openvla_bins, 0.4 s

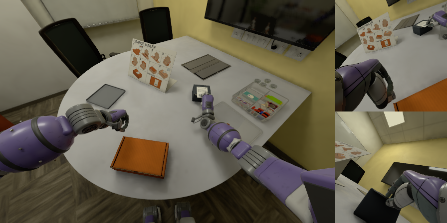R 239 -96 752, 12 -37 92, 7 -92 -38, 2, tips 15 38 125, 24 55 126, 6 55 126, -10 40 66. L -198 75 535, 10 67 73, -9 74 -67, 0, tips 17 -40 106, 19 -51 107, 7 -44 68, -10 -41 60. Base. Head -6 52. Camera 1362, 0 -62 -79

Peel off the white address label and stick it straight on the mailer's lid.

128 128 128 128 128 128 0 130 136 124 127 125 126 128 124 125 128 128 126 128 128 128 128 128 128 0 128 128 128 128 128 128 128 128 128 128 128 128 128 128 128 128 128
